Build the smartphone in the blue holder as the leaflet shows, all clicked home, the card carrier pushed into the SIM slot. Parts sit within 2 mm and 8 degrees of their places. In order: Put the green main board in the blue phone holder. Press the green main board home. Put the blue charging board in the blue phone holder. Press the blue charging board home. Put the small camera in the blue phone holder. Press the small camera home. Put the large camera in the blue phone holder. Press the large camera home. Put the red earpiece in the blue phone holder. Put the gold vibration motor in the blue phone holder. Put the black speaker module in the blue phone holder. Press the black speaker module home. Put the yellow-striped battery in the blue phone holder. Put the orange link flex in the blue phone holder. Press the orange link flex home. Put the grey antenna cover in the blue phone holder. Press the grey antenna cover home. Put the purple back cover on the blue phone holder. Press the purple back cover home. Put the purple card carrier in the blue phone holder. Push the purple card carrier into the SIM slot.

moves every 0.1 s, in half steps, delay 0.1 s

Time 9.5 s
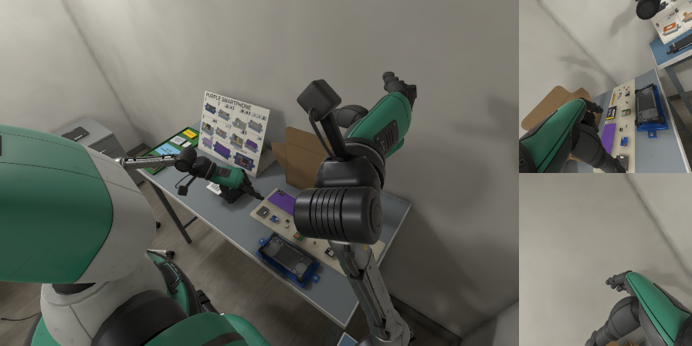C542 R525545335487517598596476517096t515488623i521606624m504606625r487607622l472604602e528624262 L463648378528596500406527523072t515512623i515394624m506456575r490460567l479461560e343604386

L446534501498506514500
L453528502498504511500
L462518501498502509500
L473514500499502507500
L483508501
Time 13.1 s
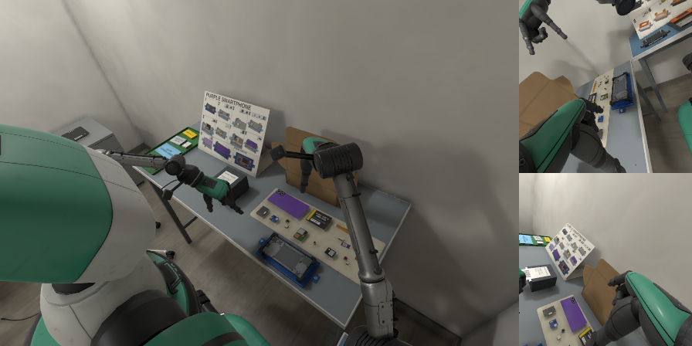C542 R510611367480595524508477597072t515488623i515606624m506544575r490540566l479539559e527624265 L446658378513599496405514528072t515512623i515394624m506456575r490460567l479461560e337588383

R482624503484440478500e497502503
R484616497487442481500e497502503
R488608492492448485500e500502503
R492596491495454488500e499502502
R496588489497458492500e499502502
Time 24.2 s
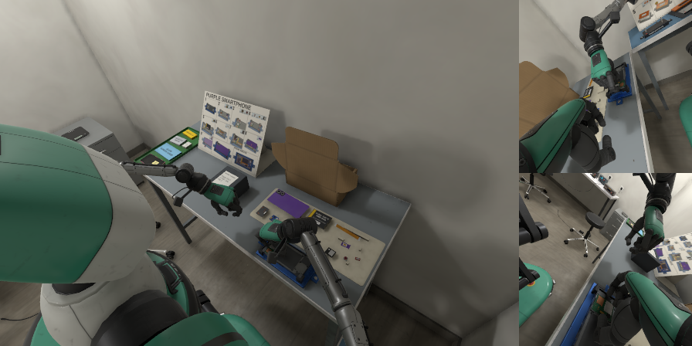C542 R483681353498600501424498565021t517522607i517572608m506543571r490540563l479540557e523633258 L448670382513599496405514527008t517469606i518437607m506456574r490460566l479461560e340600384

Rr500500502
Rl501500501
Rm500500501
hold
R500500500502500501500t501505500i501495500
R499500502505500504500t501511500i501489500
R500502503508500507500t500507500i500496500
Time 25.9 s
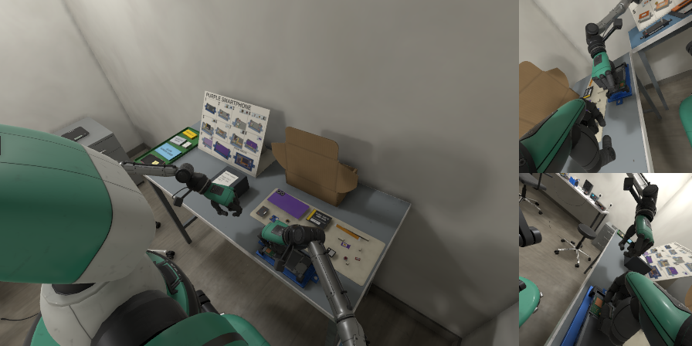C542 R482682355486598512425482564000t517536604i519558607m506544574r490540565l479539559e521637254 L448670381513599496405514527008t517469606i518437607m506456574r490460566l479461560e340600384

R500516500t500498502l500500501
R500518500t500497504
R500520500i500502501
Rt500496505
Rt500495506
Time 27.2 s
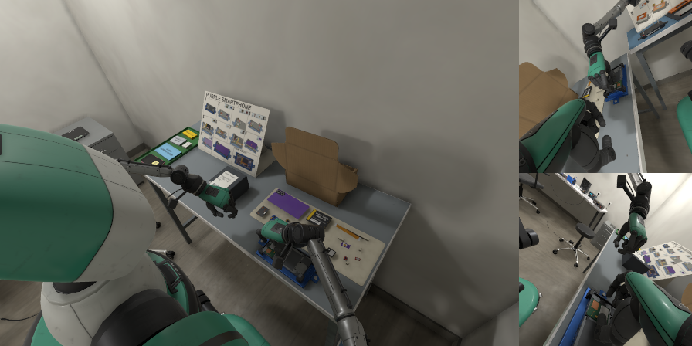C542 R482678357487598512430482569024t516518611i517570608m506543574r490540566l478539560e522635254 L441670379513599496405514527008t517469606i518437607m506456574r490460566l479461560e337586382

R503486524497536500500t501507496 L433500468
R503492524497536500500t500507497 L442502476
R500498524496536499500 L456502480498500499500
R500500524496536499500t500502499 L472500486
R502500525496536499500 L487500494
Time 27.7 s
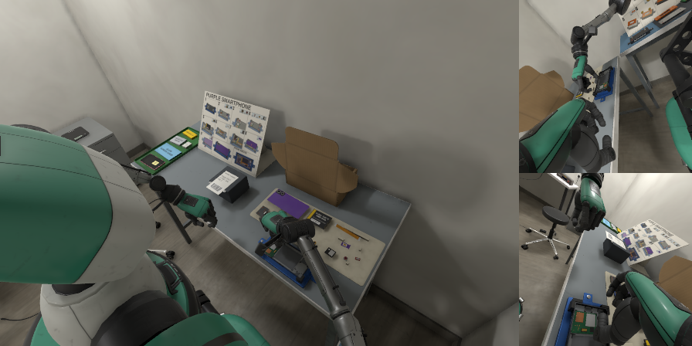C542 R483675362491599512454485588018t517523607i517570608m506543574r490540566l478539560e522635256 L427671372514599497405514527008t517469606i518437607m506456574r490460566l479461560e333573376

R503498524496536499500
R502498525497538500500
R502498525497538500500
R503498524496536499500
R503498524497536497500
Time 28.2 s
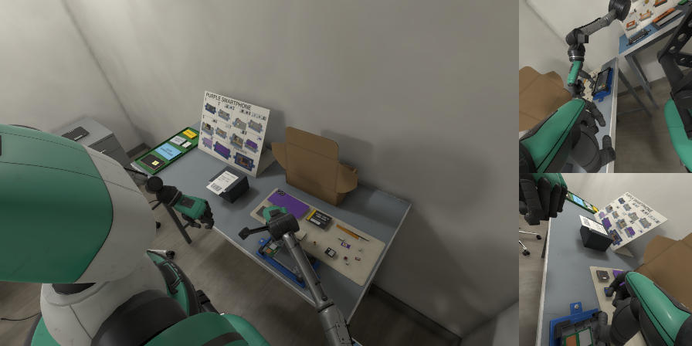C542 R483675369494599510490489599017t517524606i517570608m506543574r490540566l478539560e516641262 L425671371513599496405514527008t517469606i518437607m506456574r490460566l479461560e332573375

R502500525497536497500
R502500525496536499500
R502498525496536499500
R502498525496536499500
R502500525496536499500e475504541
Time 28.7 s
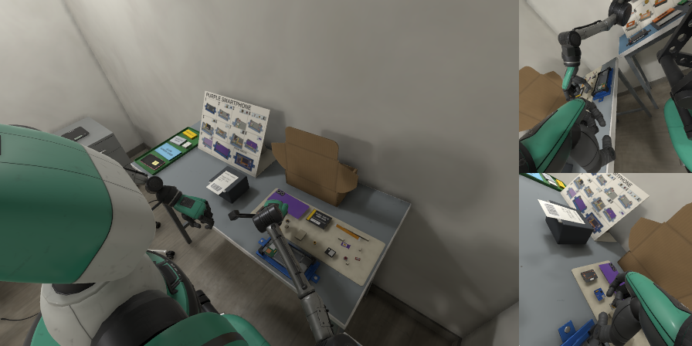C542 R484675376498600508520493598017t517524606i517570608m506543574r490540566l478539560e510644269 L425671371513599496405514527008t517469606i518437607m506456574r490460566l479461560e332573375

R503500524496538499500e476502543
R503498524496536499500
R500500524496536499500
R502502525496536499500
R502512523496532499500
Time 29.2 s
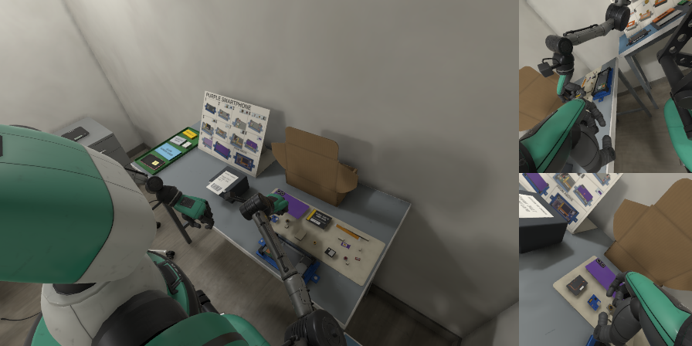C542 R485675382500600504552496585017t517524606i517570608m506543574r490540566l478539560e503645280 L425671371513599496405514527008t517469606i518437607m506456574r490460566l479461560e332573375

R503528518496526499500
R501536511498518499500
R500532506
R500522500
R500510497500500500500
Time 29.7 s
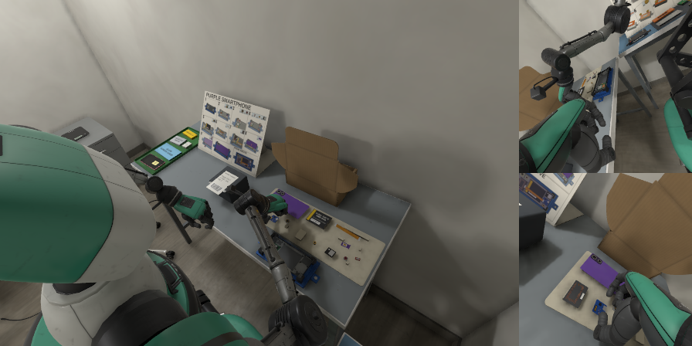C542 R486682386501600502569498573017t517524606i517570608m506543574r490540566l478539560e496646287 L425671371513599496405514527008t517469606i518437607m506456574r490460566l479461560e332573375

hold
R500500500
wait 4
R502508501
R502516501
R500518500
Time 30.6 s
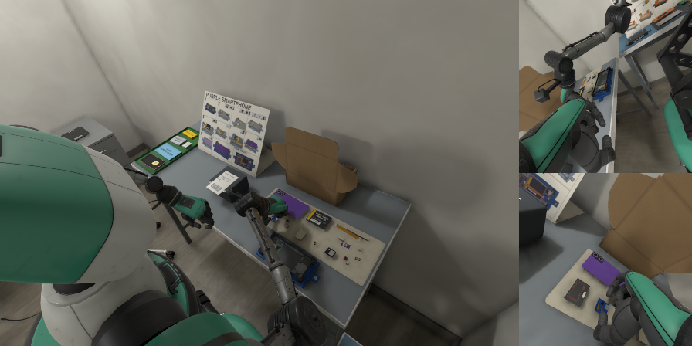C542 R486684386501600502569498573017t517524606i517570608m506543574r490540566l478539560e495646286 L425671371513599496405514527008t517469606i518437607m506456574r490460566l479461560e332573375

R500512500
R500506500
hold
hold
Rt500502500i500497500
Rt501507500i501491500
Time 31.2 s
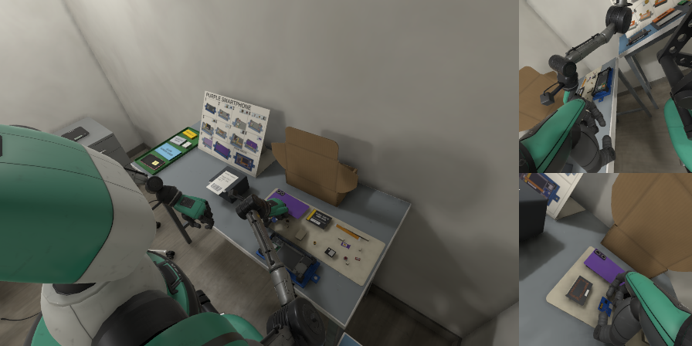C542 R486687386501600502569498573017t517525606i517570608m506543574r490540566l478539560e495647286 L425671371513599496405514527008t517469606i518437607m506456574r490460566l479461560e332573375

Rt500505500i500499499
Rt500502499i500498498m500500498r500500498l501500498
Rt500502499i500497498m500500497r500500497
Rm500500497r500500497l501500497
Rt500503499m500500497r500500497
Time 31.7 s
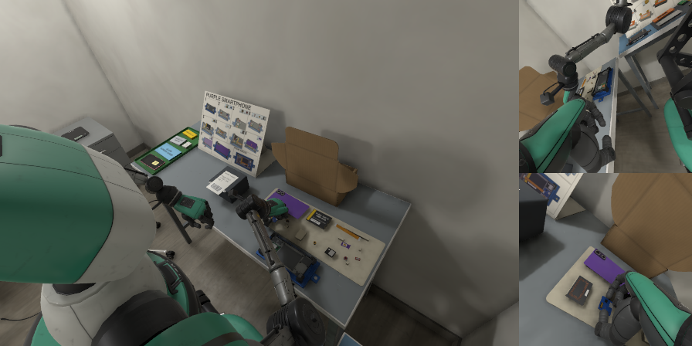C542 R486686386501600502569498573011t517528606i518565607m506543572r490540564l479539558e495647286 L425671371513599496405514527008t517469606i518437607m506456574r490460566l479461560e332573375

Rm500500497r500500497l500500498
Rt500504499m500500497r500500497l500500498
Ri500496499m500500497l500500498
Rm500500497r500501498l500501498
R500502500
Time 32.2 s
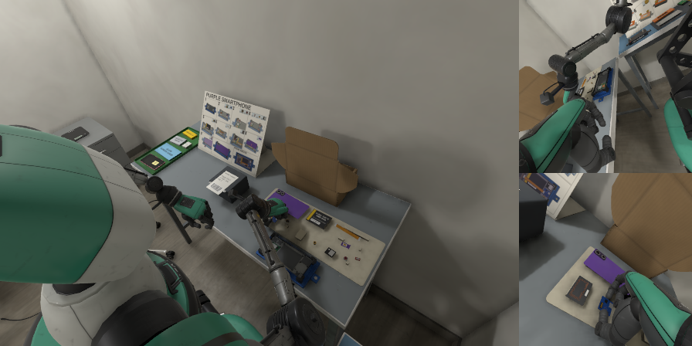C542 R486686386501600502569498573011t517529606i518565607m506544567r490540560l479540554e495647286 L425671371513599496405514527008t517469606i518437607m506456574r490460566l479461560e332573375

hold
Rm500501499r499501499l500501499
R501504498
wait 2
R500488500
R501472498
R501452496e513486506
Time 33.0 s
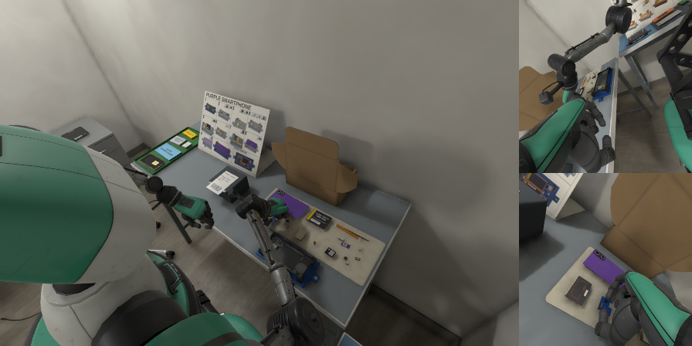C542 R486684386501600502569498573011t517529606i517565608m506544565r490541559l478541553e495646286 L425671371513599496405514527008t517469606i518437607m506456574r490460566l479461560e332573375

R505442485t501504498i501496498m500500499r500501499l501500499
R514450459
R525466434
R532484417500498500500t500504498m500501499r500501498l500500499
R535496408
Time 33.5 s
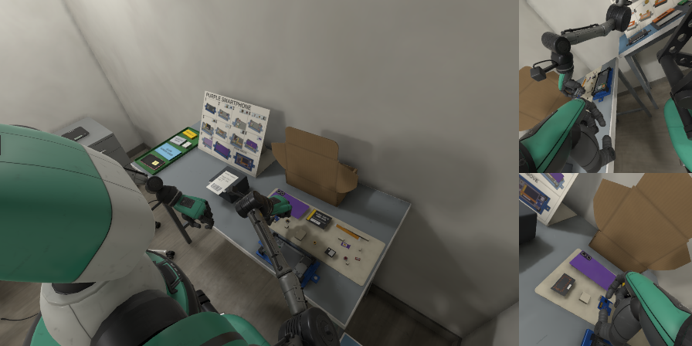C542 R491673374501600503568497573011t518529606i518565608m506545564r490542557l479542552e503647276 L425671371514599496405514527008t517469606i518437607m506456574r490460566l479461560e332573375

R536500404497496500500e542504409
R535500405e540496408
R536500407
R536502407499498502500
R534502413
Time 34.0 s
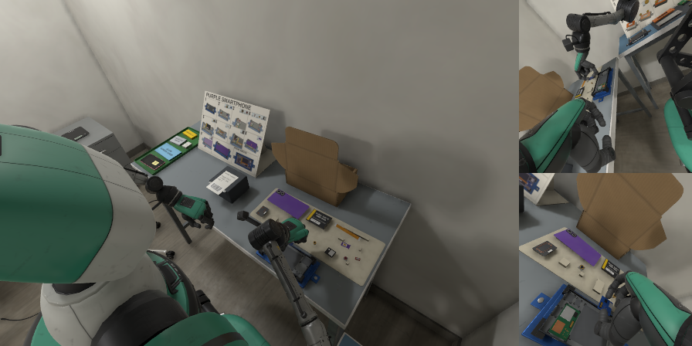C542 R499673351501600502567498575011t518529606i518565608m506545563r490543556l478542551e511647256 L425671371514599496405514527008t517469606i518437607m506456574r490460566l479461560e332573375

R529506421500498500500
R519522448
R511536472
R504536490497500500500
R500528497
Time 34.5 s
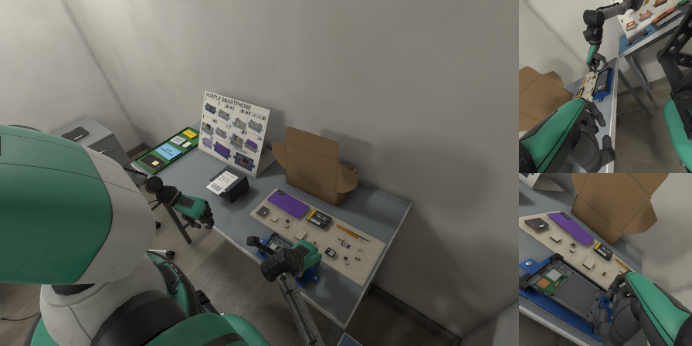C542 R505678336501600502566498575011t518529606i518565608m506545563r490543556l478542551e514643236 L425671371513599496405514527008t517469606i518437607m506456574r490460566l479461560e332573375

R500514500
hold
R500500500
hold
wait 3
R500502500500496500500
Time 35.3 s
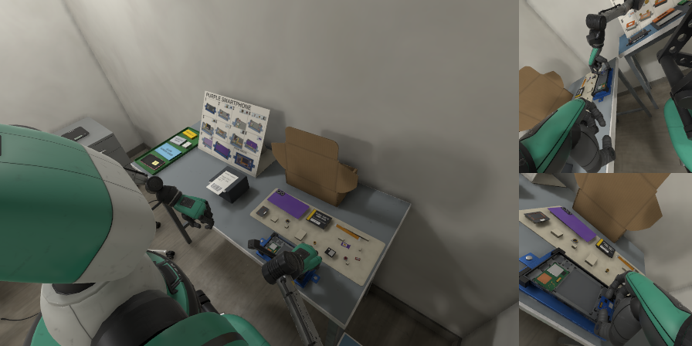C542 R504681336501600501566498575011t518529606i518565608m506545563r490543556l478542551e513643235 L425671371513599496405514527008t517469606i518437607m506456574r490460566l479461560e332573375

R498506499500494500500t499503499i501495498m500500499l500500499
R498506499500494500500
R500504497500496500500
hold
R500500500500498500500
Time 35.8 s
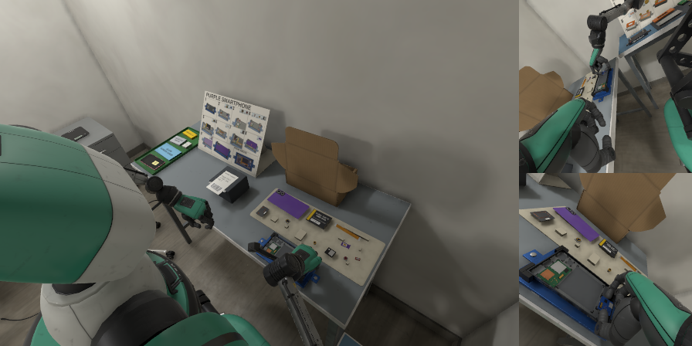C542 R504682336501600501562498578012t518529606i518565608m506545562r490543556l478542551e514642234 L425671371513599496405514527008t517469606i518437607m506456574r490460566l479461560e332573375

hold
hold
R500500500500504500500e503498503
R500500500500508500500
hold
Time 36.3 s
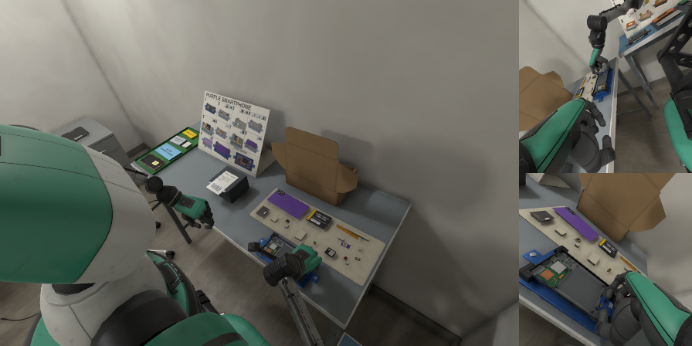C542 R504682336501600501563498577012t517529606i518565608m506545562r490543556l478542551e514642234 L425671371513599496405514527008t517469606i518437607m506456574r490460566l479461560e332573375

hold
hold
Rt500502499i500497499
Rt500499500i500499500
Ri500501500
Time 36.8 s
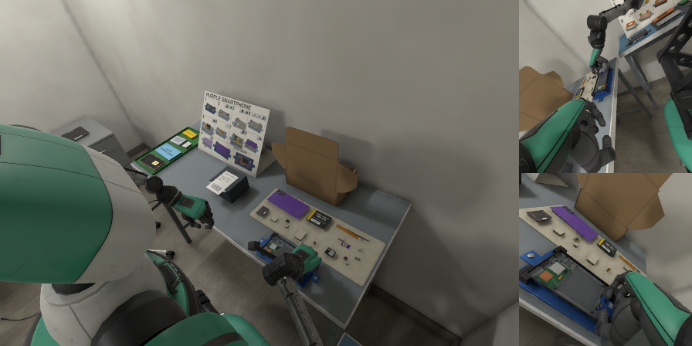C542 R504682336501600501565499576012t517529606i518565608m506545562r490543556l478542551e514642235 L425671371513599496405514527008t517469606i518437607m506456574r490460566l479461560e332573375

Rt500498500i500502500
Rt500497500i500503500
hold
hold
R498502499t500498501
hold
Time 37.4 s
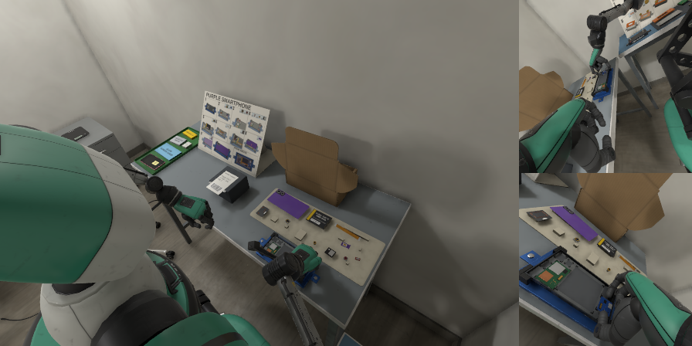C542 R504682336501600501565498576016t517526606i518568608m506545562r490543556l478542551e514642235 L425671371513599496405514527008t517469606i518437607m506456574r490460566l479461560e332573375

hold
R500498500
R500496500
R500494500t499498501
R500490500t499500500m500499502r500499501l500499501
Rt500501500m500499505r500497503l501497503
Ri499500500m500499506r500498506l500499504
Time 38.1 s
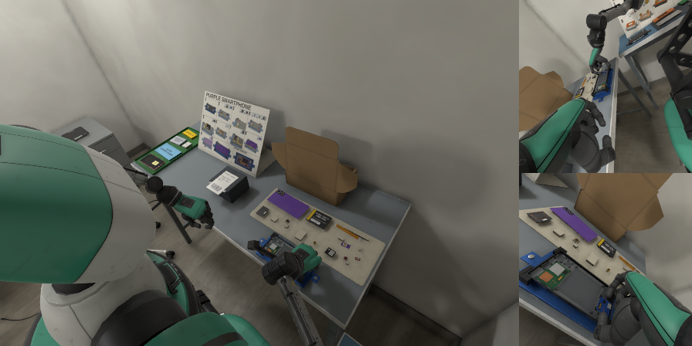C542 R504681336501600501565498576017t517525607i518568608m506545564r490542557l478541551e514642235 L425671371513599496405514527008t517469606i518437607m506456574r490460566l479461560e332573375

Rm500500506l501499503
Rm500500506r500500503l501500505
Rt500503500i500497500m500499505r500500505l501499505
R500500497t500508500i501492500
R500502497499502502500i500496500l500500502
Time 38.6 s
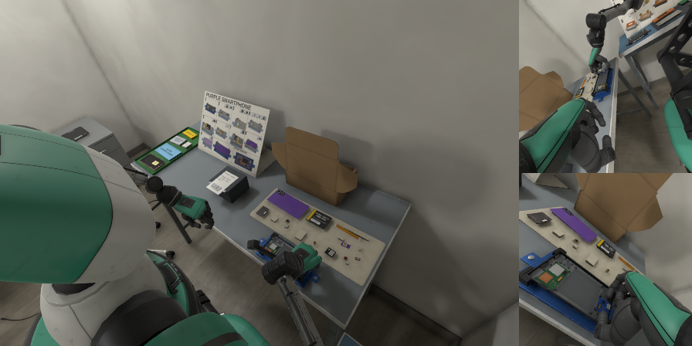C542 R504681336501600501565498576013t517527607i517566608m506543573r490540564l479539559e514642235 L425671371513599496405514527008t517469606i518437607m506456574r490460566l479461560e332573375

R501502498497502503500t501505497i501495497m500500499r500500499l500501500
R501502498497500503500t500497500i500498500m500500501r500500501
R501500498497500503500t500499500i500496500r500500501
R501500498t500501501i500497501r500500501l500500501
R501502498497500503500t500504500i500497500
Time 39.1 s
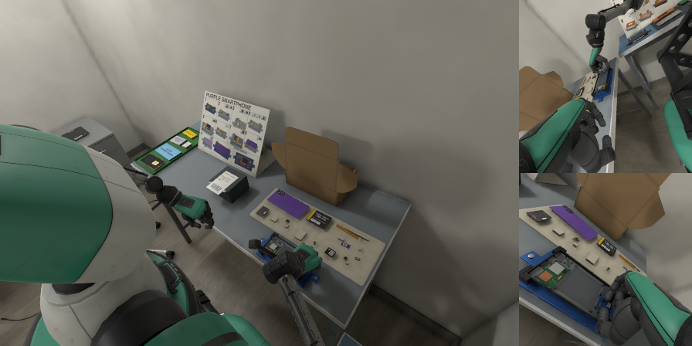C542 R504681335499600499565501576006t517531606i518560607m506543574r490540566l478539559e514642235 L425671371513599496405514527008t517469606i518437607m506456574r490460566l479461560e332573375

R501504498t500504500
R501504498t501504498i501496498m500501499r500500499l501500499
R500506500t501511494i502489494m500500497r500500497l501500497
R500510500t500501501i500500501m500501500r500500499l501500500
R498510499t500502500i500498500m499500500l500500499
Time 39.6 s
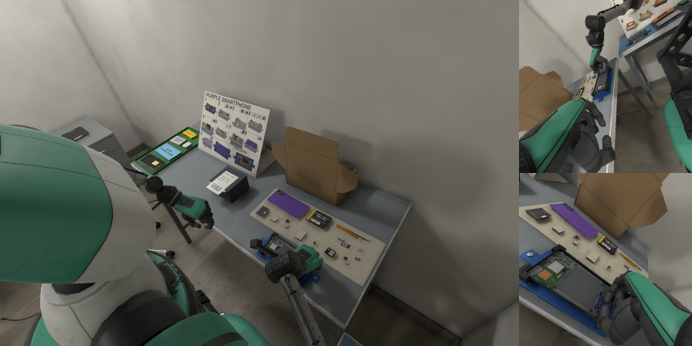C542 R505682335497600498565503576000t518538604i519554605m507543573r490540565l479539559e514642235 L425671371513599496405514527008t517469606i518437607m506456574r490460566l479461560e332573375

R498514499t500497503i499506504m500500502r500500502l500500502
R498518499497500500500t500497502i499507504m500500501r500500501
R500520497t499496503i498508505
R500522497t499495504i498508506
Ri498509507
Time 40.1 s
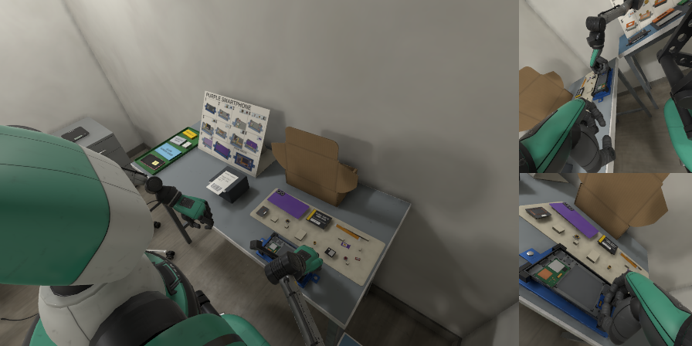C542 R505683335498600499565502576000t518540604i520553604m506543574r490540566l479539560e514642235 L425671371514599496405514527008t517469606i518437607m506456574r490460566l479461560e332573375

Rt499494505i497510508
Ri497511508
Rt499493506i497512509
R500518497t499489505i496516508
R500500497t499485506i496521508
R506478500t500484505i496522507
R529466507500500500500t500489502i497517504
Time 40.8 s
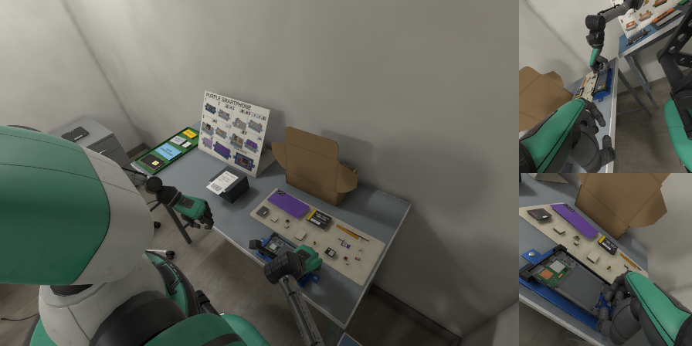C542 R504682335498600498565503576010t517529609i517565610m506544574r490540566l479539560e514642235 L425671371514599496405514527008t517469606i518437607m506456574r490460566l479461560e332573375

R552462513501498498500t501502498i500503500
R572474518503498497500t501507497i502491497
R584490520503498497500t500507497i502488496e523474498
R591498521503496497500t500504498i501491497
R592500522505496497500
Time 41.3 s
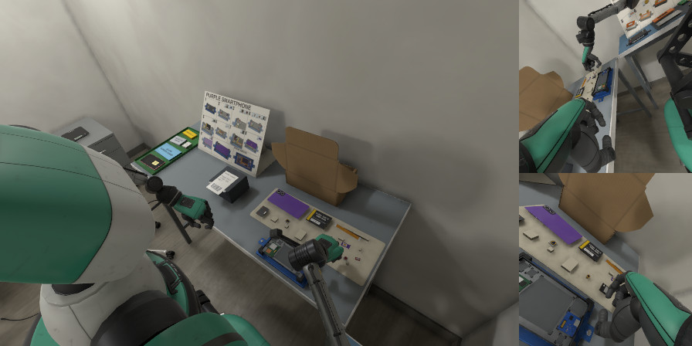C542 R521675339499600500564501577009t517530607i517565609m506543574r490540566l479539560e519638236 L425671371514599496405514527008t517469606i518437607m506456574r490460566l479461560e332573375

R585506521505498497500t500501500
R573512516504498495500
R546526511
R520540504
R504540501
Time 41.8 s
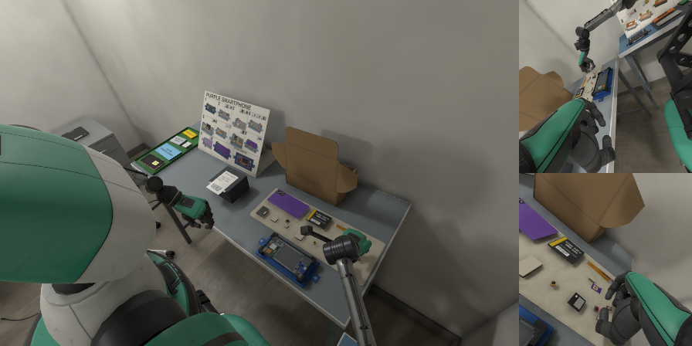C542 R540681343502600502562497578007t517532606i518563608m506543574r490540566l479539560e521636237 L425671371513599496405514527008t517469606i518437607m506456574r490460566l479461560e332573375

R500528500
R498514499
hold
R500500500
hold
hold
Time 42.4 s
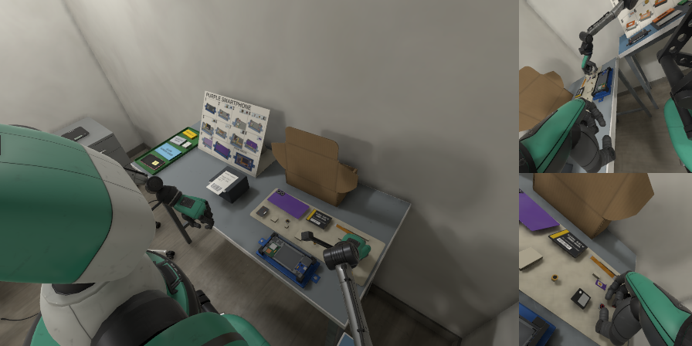C542 R540684343502600503562497578007t517532606i518563608m506543574r490540566l479539560e520637237 L425671371513599496405514527008t517469606i518437607m506456574r490460566l479461560e332573375

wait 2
R498506499500496500500
R498514499500494500500
R500514500500494500500
R500510500502494501500
hold
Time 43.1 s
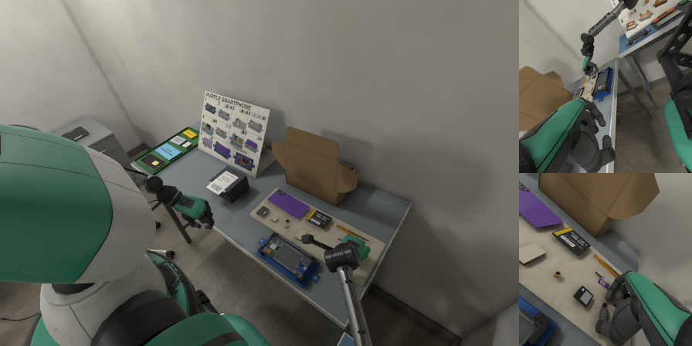C542 R540687343502600503558497581007t517532606i518563608m506543574r490540566l479539560e520637237 L425671371513599496405514527008t517469606i518437607m506456574r490460566l479461560e332573375

hold
hold
Rt500503500i501494500
hold
Rt500503500i501494499
Rt500502500i501494499
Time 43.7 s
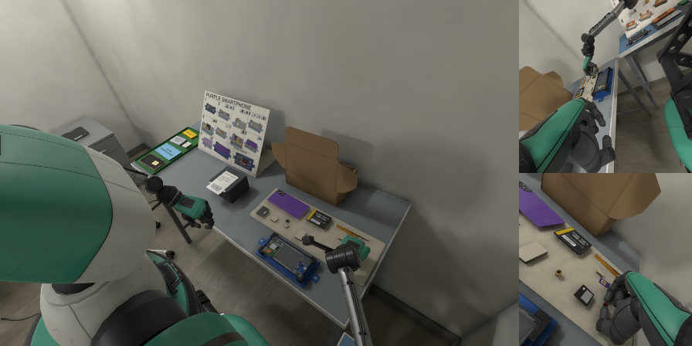C542 R540687343501600503558497581002t517534607i519558608m506543574r490540566l479539560e519637236 L425671371513599496405514527008t517469606i518437607m506456574r490460566l479461560e332573375

Rt500498499i500499499
Rt500501498i500497498m500500499r500500499l500500499
Rt500503498i500497498m500500497r500500497l500500497
Ri501496498
Rt501504499i501495498m500500497r500500497l501500497
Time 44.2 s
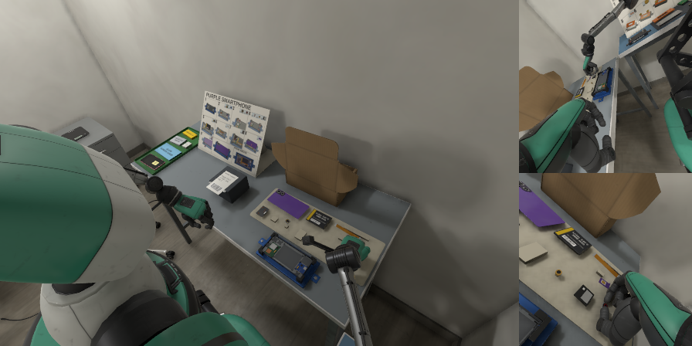C542 R540687343501600503558497581001t517534606i518557608m506544572r490540564l479539558e520637236 L425671371513599496405514527008t517469606i518437607m506456574r490460566l479461560e332573375

Rt501505498i501493497m500500497r500500497l501501498
Rm500500497r500500497l501501498
Rm500500497r500500497l500500498
hold
R499492502m500500497r500501497l500500498
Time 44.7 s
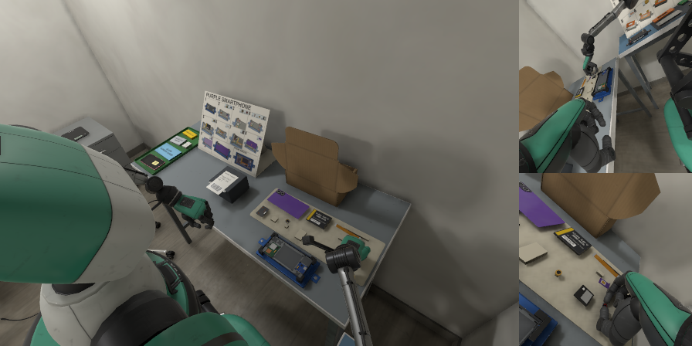C542 R540687343501600503558497581001t518534606i518556608m507544567r490540560l479540554e520637236 L425671371513599496405514527008t517469606i518437607m506456574r490460566l479461560e332573375

R499476502
R496454502500498500500m500500497l500501498
R490438502500492500500
R478440507500482500500t500506497m500501498r499501499
R465458512500470500500
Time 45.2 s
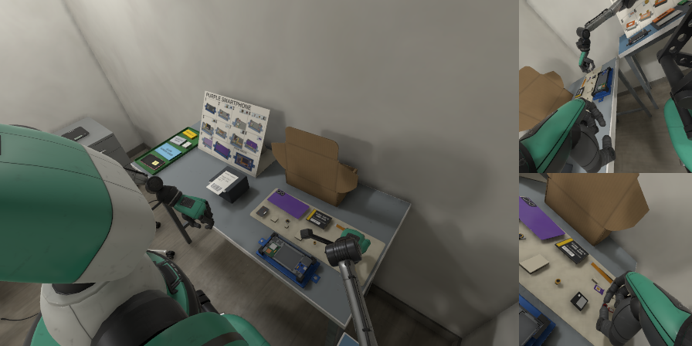C542 R538677344501600504555496584001t518534607i518556608m507544564r490541557l478541552e521635236 L425671371513599496405514527008t517469606i518437607m506456574r490460566l479461560e332573375

R456478514500464500500m500501499r500501499l500501499
R453490515500462500500
R453498515500462500500
R453498515500462500500r500501499
R452498516500462503500
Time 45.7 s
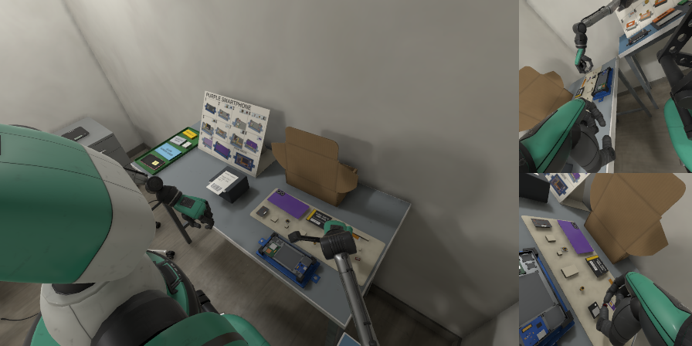C542 R526672348501600503524496597002t518534607i518556608m507545563r490542556l478542551e523632238 L425671371513599496405514527008t517469606i518437607m506456574r490460566l479461560e332573375

R453500515500462503500e507494517
R454500516500462500500
R453500515500462500500
R452500516502462501500
R453500515502462501500
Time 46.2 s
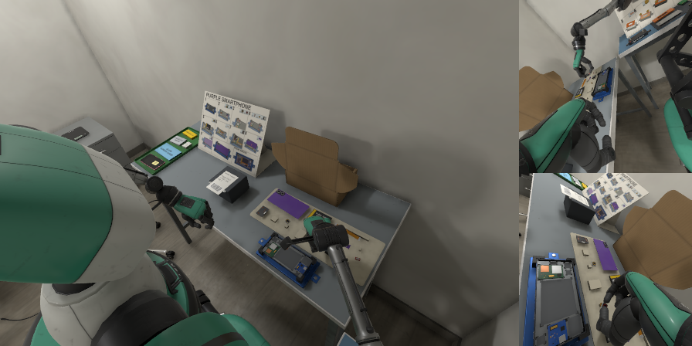C542 R513673352500600503488497599002t518534607i518556608m507545563r490543556l478542551e524632243 L425671371513599496405514527008t517469606i518437607m506456574r490460566l479461560e332573375

R453498515500462500500
R453498515500462500500
R453500515500462503500
R453500515500464503500
R454500516500464500500
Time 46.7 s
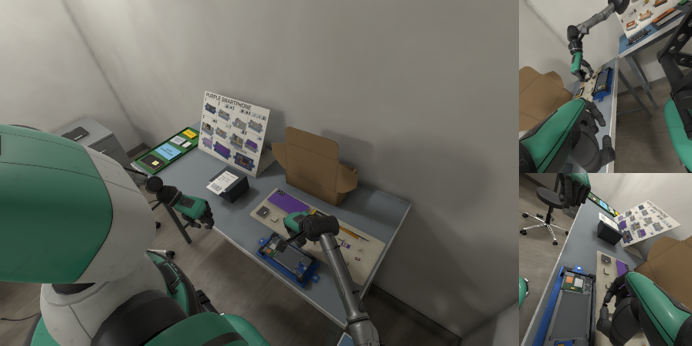C542 R500673356498600503454497589002t518534607i518556608m507545563r490543556l478542551e524633251 L425671371513599496405514527008t517469606i518437607m506456574r490460566l479461560e332573375

R452500516500462500500
R457510513500466500500
R468528509500474500500
R479536506500484500500
R490532502
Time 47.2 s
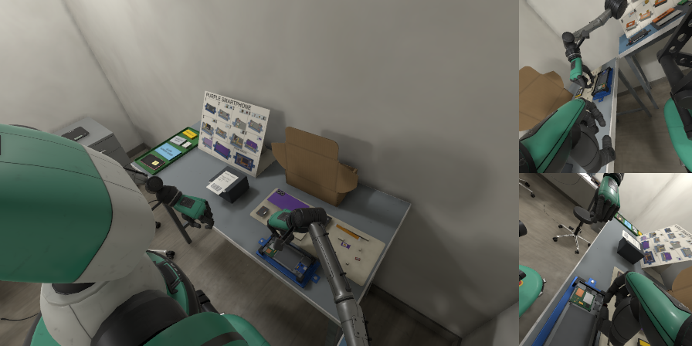C542 R490677360498600502430497571002t518534607i518556608m507545563r490543556l478542551e522635261 L425671371513599496405514527008t517469606i518437607m506456574r490460566l479461560e332573375

R500522500
R501510498
R500502500
hold
hold
hold
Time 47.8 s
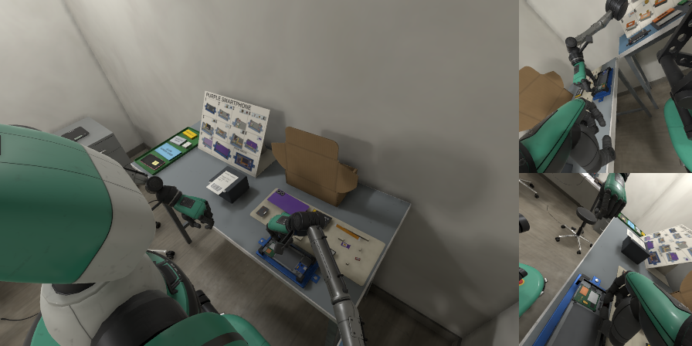C542 R489681360498600502429497571002t518534607i518556608m507545563r490543556l478542551e520636261 L425671371513599496405514527008t517469606i518437607m506456574r490460566l479461560e332573375

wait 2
R500504500500492500500
R498508499502486501500
R498506499502488501500
hold
R500498500
hold
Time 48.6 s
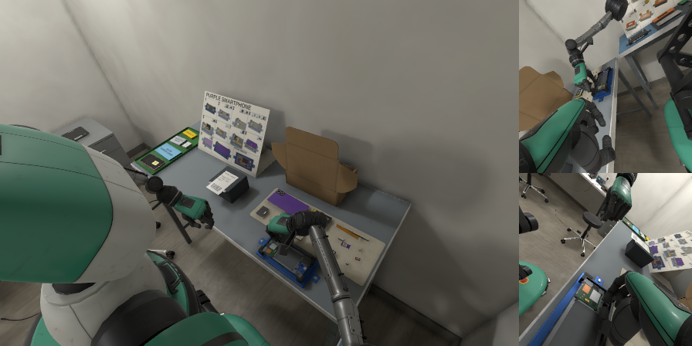C542 R489682360497600502424496565002t518534607i518556608m507545563r490543556l478542551e520637262 L425671371513599496405514527008t517469606i518437607m506456574r490460566l479461560e332573375

hold
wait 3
R500500500498500499500
hold
hold
Rt500503498i501497498
